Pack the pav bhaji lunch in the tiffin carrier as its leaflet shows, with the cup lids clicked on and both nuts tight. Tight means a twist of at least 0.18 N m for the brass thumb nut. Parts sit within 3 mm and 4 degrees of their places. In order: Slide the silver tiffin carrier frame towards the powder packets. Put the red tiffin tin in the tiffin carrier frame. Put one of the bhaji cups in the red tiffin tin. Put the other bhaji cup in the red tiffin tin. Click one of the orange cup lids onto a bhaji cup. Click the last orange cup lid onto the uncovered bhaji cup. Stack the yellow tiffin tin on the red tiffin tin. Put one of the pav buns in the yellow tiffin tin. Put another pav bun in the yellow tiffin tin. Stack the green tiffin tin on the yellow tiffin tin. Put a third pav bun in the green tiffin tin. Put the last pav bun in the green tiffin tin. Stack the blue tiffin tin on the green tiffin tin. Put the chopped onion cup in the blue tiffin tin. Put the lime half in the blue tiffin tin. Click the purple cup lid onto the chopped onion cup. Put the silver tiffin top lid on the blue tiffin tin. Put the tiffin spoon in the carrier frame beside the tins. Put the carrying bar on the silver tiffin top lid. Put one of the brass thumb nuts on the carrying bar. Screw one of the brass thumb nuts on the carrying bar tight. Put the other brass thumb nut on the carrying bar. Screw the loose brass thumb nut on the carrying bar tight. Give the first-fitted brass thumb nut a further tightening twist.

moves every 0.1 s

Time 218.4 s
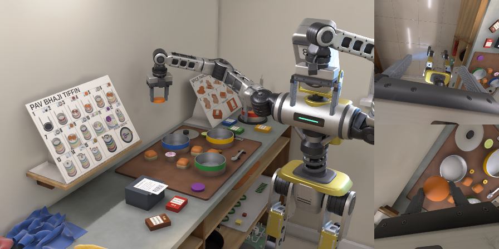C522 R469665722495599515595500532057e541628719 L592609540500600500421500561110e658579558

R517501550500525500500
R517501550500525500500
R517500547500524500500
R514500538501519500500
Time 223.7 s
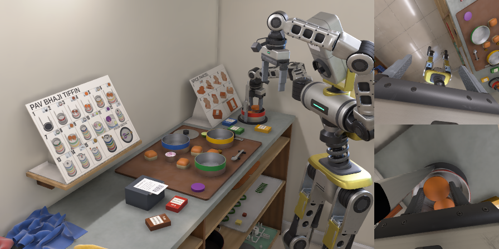C522 R603719837511599511570500428057e642646777 L575609599500600500470500595110e639579576

R500512499
R500509500
R500508500
R500509500
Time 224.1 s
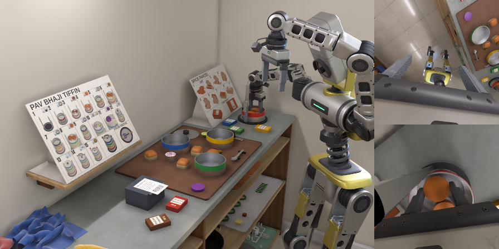C522 R603722836511599511570500428057e641648777 L575609599500600500470500595110e639579576

R500511500
R500514500
hold
R500510500499500500490
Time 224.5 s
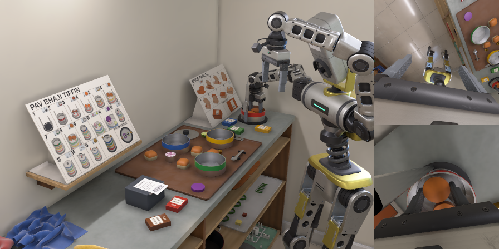C522 R603724836511599512570501429057e641649777 L575609598500600500470500595110e639579576

R501502501500500500490
R501498501499501500490
R501497501
R500498500500500500500
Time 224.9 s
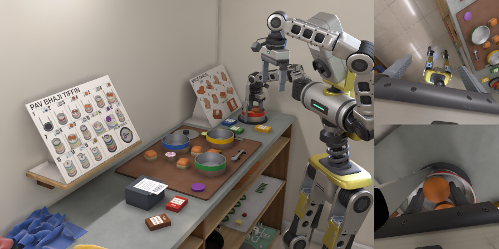C522 R603724837511599511569500428057e641648777 L575609599500600500470500595110e639579576

hold
R500499500
hold
hold
hold
